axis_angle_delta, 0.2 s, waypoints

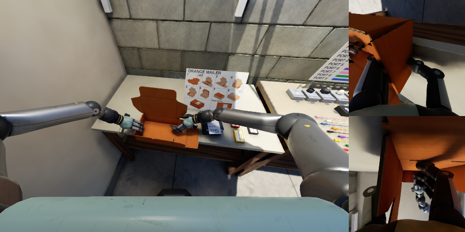R 575 -1 838, 13 83 -54, -99 10 -9, 40, tips 0 -30 145, 23 28 147, 0 28 147, -23 28 146. L 547 236 826, 15 -53 -83, 26 83 -48, 3, tips 0 9 139, 23 -14 145, 0 -12 147, -23 -12 148. Base. Head 0 52. Camera 123 -1 1495, 62 0 -78, 0 -100 0

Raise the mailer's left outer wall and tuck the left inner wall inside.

right position: -0.2 0.4 -1.1; rotation: -0.98 0.20 0.06 1.3; gripper: 3.8; thumb: 0.0 0.2 0.0; index: 0.0 2.4 0.2; middle: 0.0 0.0 0.0; ring: 0.0 0.0 0.0
left position: -0.2 0.9 0.2; rotation: -0.35 0.91 -0.23 0.5; gripper: 0.0; thumb: 0.0 -0.1 0.2; index: 0.0 0.7 -0.1; middle: 0.0 1.0 -0.4; ring: 0.0 1.0 -0.4
base: 0.0 0.0 0.0
